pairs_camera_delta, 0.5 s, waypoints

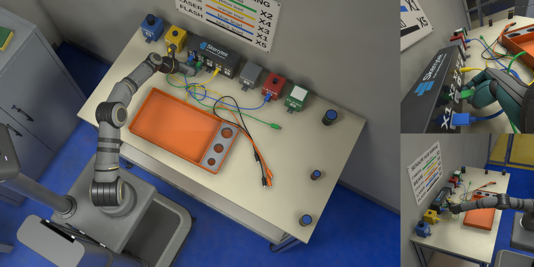R -7 -295 1778, 51 -48 71, 69 73 0, 0, tips -3 38 99, 14 52 106, 5 38 53. Base. Camera 1619, -3 -34 -94

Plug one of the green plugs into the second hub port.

position x=+2 y=-15 z=+5 rotation rx=+0.4 ry=-0.1 rz=-1.1 thumb thumb_x=+18 thumb_y=+26 thumb_z=-13 index index_x=+7 index_y=-37 index_z=-20 middle middle_x=+0 middle_y=-1 middle_z=+1 | base forward=+0 left=-1 turn_left=+0.0
